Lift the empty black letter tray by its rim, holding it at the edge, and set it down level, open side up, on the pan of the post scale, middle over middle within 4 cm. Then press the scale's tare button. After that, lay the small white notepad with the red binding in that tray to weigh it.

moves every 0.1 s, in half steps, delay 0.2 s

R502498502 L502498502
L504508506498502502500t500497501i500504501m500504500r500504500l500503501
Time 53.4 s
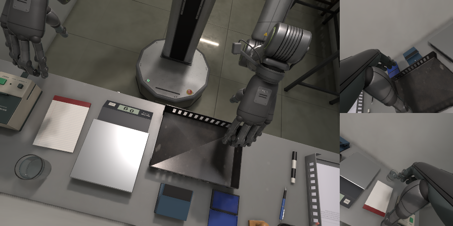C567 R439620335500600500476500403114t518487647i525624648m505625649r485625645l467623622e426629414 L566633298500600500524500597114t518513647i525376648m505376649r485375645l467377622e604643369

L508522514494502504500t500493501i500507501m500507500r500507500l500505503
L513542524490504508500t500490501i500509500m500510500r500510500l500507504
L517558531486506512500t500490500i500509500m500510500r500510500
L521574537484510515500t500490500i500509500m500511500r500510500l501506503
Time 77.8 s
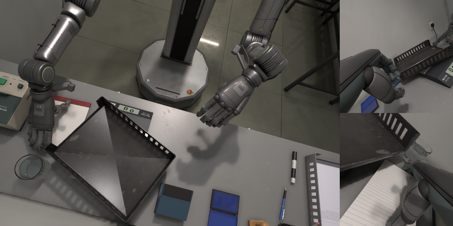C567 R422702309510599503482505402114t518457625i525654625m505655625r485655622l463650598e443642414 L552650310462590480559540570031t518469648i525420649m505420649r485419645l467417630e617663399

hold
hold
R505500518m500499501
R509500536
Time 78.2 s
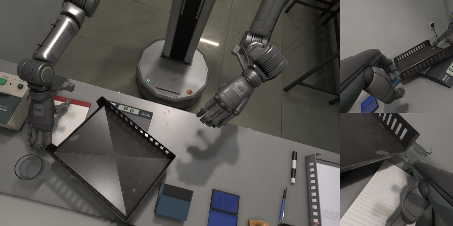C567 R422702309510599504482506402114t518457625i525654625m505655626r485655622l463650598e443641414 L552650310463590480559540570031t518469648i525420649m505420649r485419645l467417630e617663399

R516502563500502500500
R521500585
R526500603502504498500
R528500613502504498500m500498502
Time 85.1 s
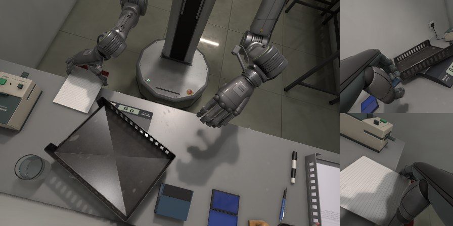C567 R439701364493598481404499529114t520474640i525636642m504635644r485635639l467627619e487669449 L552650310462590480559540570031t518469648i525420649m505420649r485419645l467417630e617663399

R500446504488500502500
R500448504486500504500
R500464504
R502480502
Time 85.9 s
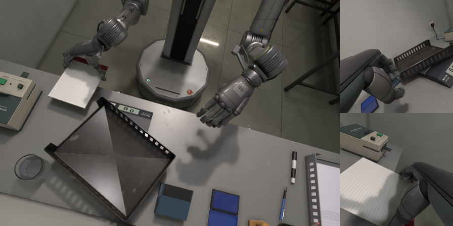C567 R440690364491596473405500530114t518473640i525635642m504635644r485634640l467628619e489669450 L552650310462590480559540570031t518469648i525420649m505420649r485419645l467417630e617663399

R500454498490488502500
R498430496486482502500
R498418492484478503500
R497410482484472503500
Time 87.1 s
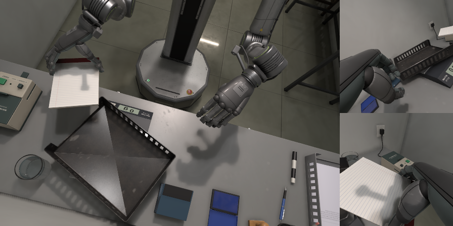C567 R442663347506592462401499483114t519474640i525635642m505635643r485634639l467628619e473666442 L552650310463590480559540570031t518469648i525420649m505420649r485419645l467417630e617663399

R554492384510464506500
R554494384510464508500
R554496384510464506500
R554496384510464506500r501491503l499499501
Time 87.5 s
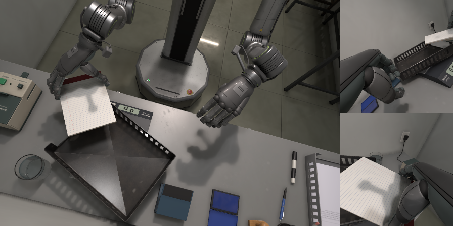C567 R450662327510595471408498461114t519474640i525635642m505635643r485634640l466628619e474660427 L552650310463590480559540570031t518469648i525420649m505420649r485419645l467417630e617663399

R554496384510466506500
R556496384510466508500
R554500386510466508500
R551518396508468506500
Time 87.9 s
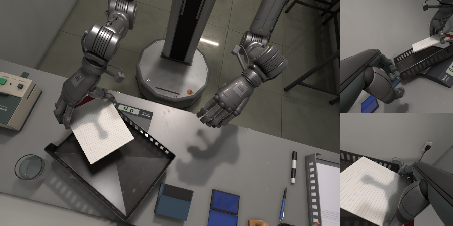C567 R459662306512597481419498442114t519474640i525635642m505635643r485634640l466628620e477651411 L552650310463590480559540570031t518469648i525420649m505420649r485419645l467417630e617663399

R541542413506474504500
R528564445504482502500
R515574473t496509502i500485505r501490503
R506574494
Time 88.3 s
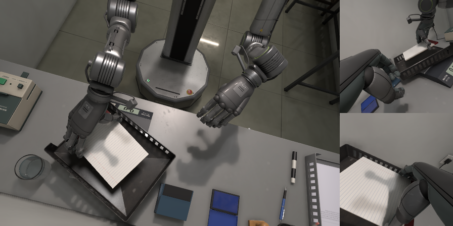C567 R467666288511599489431500427114t518474640i525635642m505635643r485634640l466627620e479641397 L552650310463590480559540570031t518469648i525420649m505420649r485419645l467417630e617663399

R502564502
R500550504
R500536504498500500500
R500520504
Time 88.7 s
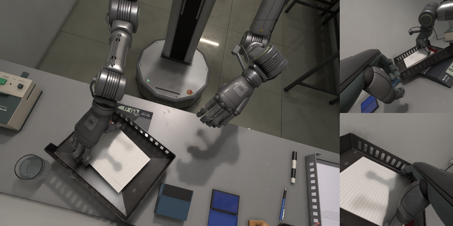C567 R468679286511599490433500426114t519474640i525635642m505635643r485634640l466627620e481640397 L552650310462590480559540570031t518469648i525420649m505420649r485419645l467417630e617663399

hold
hold
hold
hold
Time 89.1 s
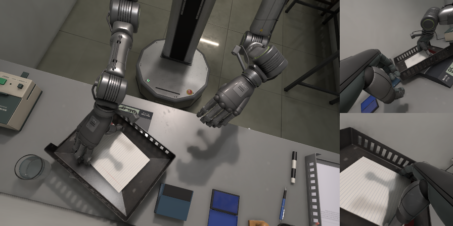C567 R468682286511599490433500426114t519474640i525635642m505635643r485634640l466627620e481642398 L552650310462590480559540570031t518469648i525420649m505420649r485419645l467417630e617663399

hold
Rt499505502i500492503m501497501r501495502l499500500
Rt499500500i500500501m500500501r500500501l500501500
R500498502t500500499i500501500m500501500r500501500
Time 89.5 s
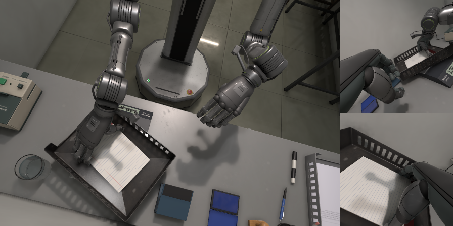C567 R468682286511599489433499426114t519474640i525635642m505635643r485634640l466628620e481642398 L552650310462590480559540570031t518469648i525420649m505420649r485419645l467417630e617663399

Rt499499499i500500499m500500499r500500499l500501499
Rt499499499i500500499m500500498r500500499l500501499
Rt499499499i500500499m500501498r500500499l500502499
Rt499496497i500504496m500505496r500505496l500505497
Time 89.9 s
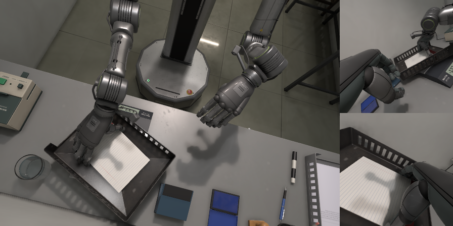C567 R469683286511599489433500426114t519472639i525638641m505637642r485636639l467629619e481642398 L552650310462590480559540570031t518469648i525420649m505420649r485419645l467417630e617663399

Rt499493496i500507494m500508494r500510492l500509493
Rr500507494
Rt500498499r500504496
Rl499505495
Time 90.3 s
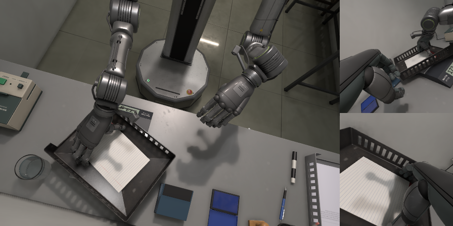C567 R468682286511599489433500426114t518467635i525643636m505643637r485643633l467635613e481642398 L552650310462590480559540570031t518469648i525420649m505420649r485419645l467417630e617663399

hold
hold
hold
hold
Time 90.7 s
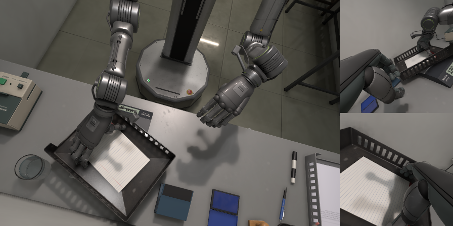C567 R468682286511599490433500426114t518466635i525645635m505645636r485645631l466640609e481642398 L552650310462590480559540570031t518469648i525420649m505420649r485419645l467417630e617663399

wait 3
R500490502
R500476502
R500456502
R500438502
R500422504
R500406506
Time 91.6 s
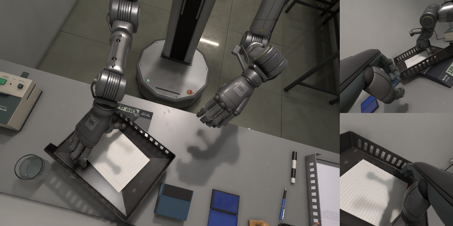C567 R468678286511599489433500426114t518466635i525645635m505645636r485645631l466640609e481641398 L552650310462590480559540570031t518469648i525420649m505420649r485419645l467417630e617663399

R497406526498498502500
R490416558494496504500
R483440593492492508500
R478460615490490510500
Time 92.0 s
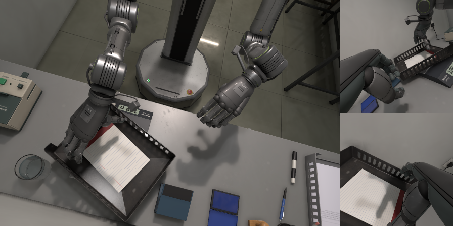C567 R468663288511599488433498425114t518466635i525645635m505645636r485645631l466640609e480639396 L552650310462590480559540570031t518469648i525420649m505420649r485419645l467417630e617663399

R476474625488490510500
R476480627488490510500
R476482627488490510500
R476482627488490510500
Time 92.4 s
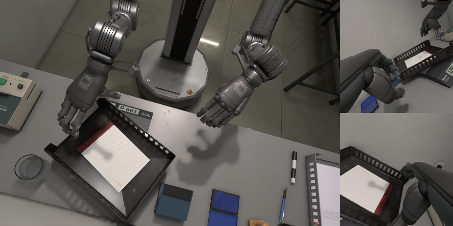C567 R465655307506598482438489422114t518466635i525645635m505645636r485645631l466640609e479650408 L552650310462590480559540570031t518469648i525420649m505420649r485419645l467417630e617663399

R476482627488490510500
R478482625488490508500
R480484617490490508500
R482486607492490508500
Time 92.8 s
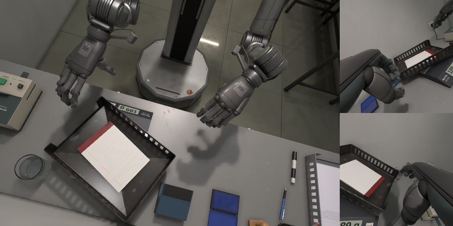C567 R460652329500596474444478420114t518466635i525645635m505645636r485645631l466640609e479660426 L552650310462590480559540570031t518469648i525420649m505420649r485419645l467417630e617663399

R483488591492492508500
R486490573494494506500
R492492552496496504500
hold
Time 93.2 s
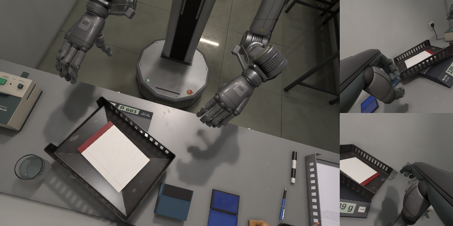C567 R457649346497595468449471419114t518466635i525645635m505645636r485645631l466640609e475666443 L552650310462590480559540570031t518469648i525420649m505420649r485419645l467417630e617663399

R498498512
hold
hold
hold
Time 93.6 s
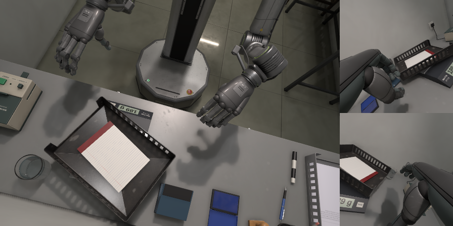C567 R456648351496594467451469419114t518466635i525645635m505645636r485645631l466640609e473668449 L552650310462590480559540570031t518469648i525420649m505420649r485419645l467417630e617663399

hold
hold
hold
hold
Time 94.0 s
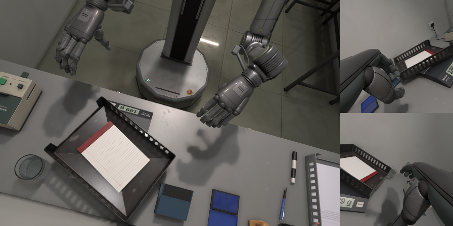C567 R456649351496594467451469419114t518466635i525645635m505645636r485645631l466640609e473668449 L552650310462590480559540570031t518469648i525420649m505420649r485419645l467417630e617663399

hold
hold
hold
hold
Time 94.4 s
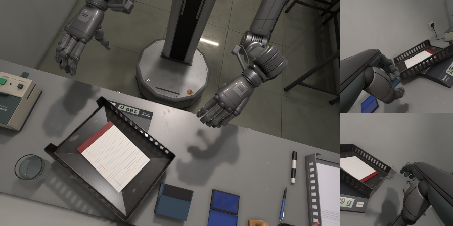C567 R456649351496594467451469419114t518466635i525645635m505645636r485645631l466640609e473668449 L552650310462590480559540570031t518469648i525420649m505420649r485419645l467417630e617663399

done
